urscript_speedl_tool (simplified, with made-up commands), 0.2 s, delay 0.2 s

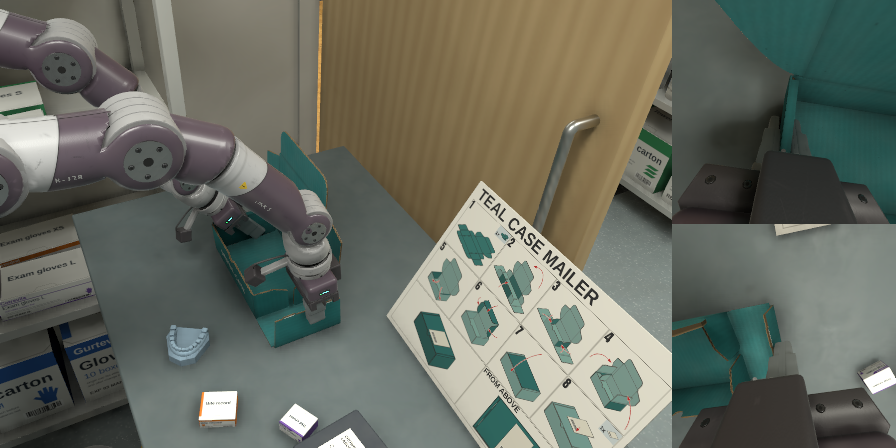R -4 781 692, 8 99 7, 46 3 -89, 0. L -135 822 956, 54 78 31, 46 4 -89, 14. Base. Camera 846, 3 64 76, 100 -4 0

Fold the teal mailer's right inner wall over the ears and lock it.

right: speedl(in_tool([0.009, -0.015, 0.072, 0.17, -0.01, 0.02]), a=5)
right: rq_move(172)
left: speedl(in_tool([0.000, 0.000, 0.000, 0.00, 0.00, 0.00]), a=5)
left: rq_move(243)
set_base([0.000, 0.000, 0.00])
